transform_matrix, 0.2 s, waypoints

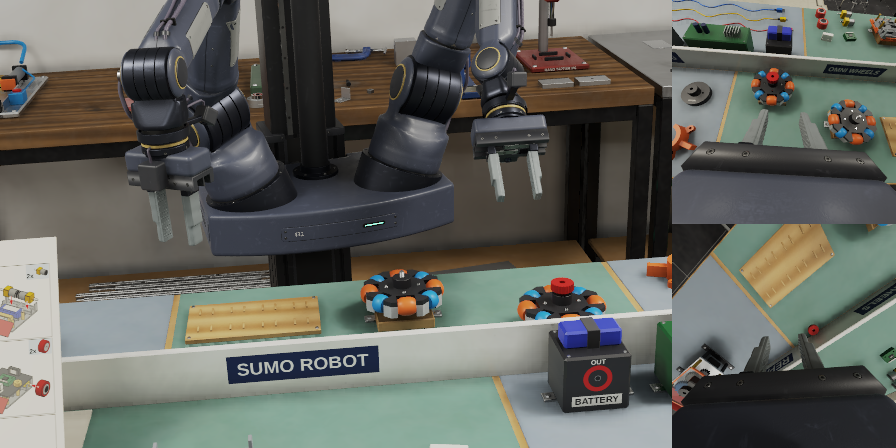R 533 -307 188, 2 4 -100, 68 73 4, 40. L 501 202 169, 74 -15 -65, -19 -98 0, 45. Base. Camera 1892 -384 717, -91 20 -37, 23 97 -5
right matrix: -0.734 0.679 0.018 0.533 0.679 0.733 0.039 -0.307 0.013 0.041 -0.999 0.188; gripper: 0.040
left matrix: 0.639 -0.195 0.744 0.501 -0.129 -0.981 -0.146 0.202 0.758 -0.002 -0.652 0.169; gripper: 0.045
base: 0.000 0.000 0.000

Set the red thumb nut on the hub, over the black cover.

right matrix: -0.851 0.526 0.004 0.566 0.526 0.851 -0.009 -0.295 -0.009 -0.005 -1.000 0.148
left matrix: 0.654 -0.250 0.714 0.501 -0.168 -0.968 -0.184 0.243 0.738 0.000 -0.675 0.179
